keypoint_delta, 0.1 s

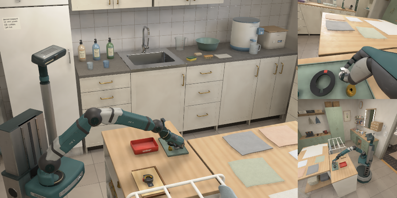R 177 1080 1633, 10 87 48, 94 7 -33, 10, tips 15 29 124, 15 65 125, 6 44 71. Base. Camera 1104, 0 42 91, 100 0 0

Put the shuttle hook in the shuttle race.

R490507491529488513509486516t500503499i500497499m500500500 B500500500
